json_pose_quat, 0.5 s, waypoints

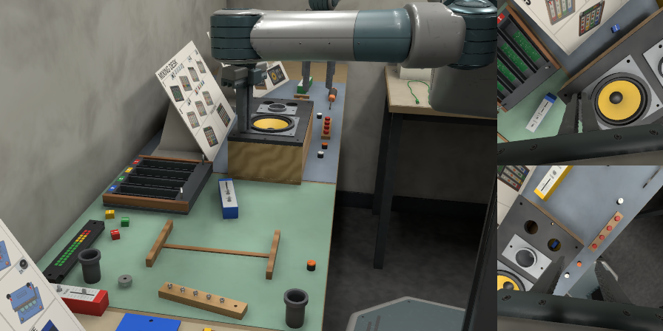R 465 -250 963, 0 0 -100, -76 -65 0, 67. L 587 56 925, 0 0 -100, -34 -94 0, 7. Base. Camera 97 1354 1451, 31 -85 -42, -94 -35 1
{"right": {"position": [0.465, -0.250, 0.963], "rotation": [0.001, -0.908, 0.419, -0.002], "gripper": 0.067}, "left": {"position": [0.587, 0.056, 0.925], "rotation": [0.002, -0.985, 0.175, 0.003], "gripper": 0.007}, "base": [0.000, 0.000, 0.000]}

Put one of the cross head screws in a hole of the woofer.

{"right": {"position": [0.465, -0.251, 0.963], "rotation": [0.000, -0.907, 0.422, 0.000]}, "left": {"position": [0.590, 0.055, 0.928], "rotation": [0.001, -0.984, 0.179, -0.003], "gripper": 0.022}}
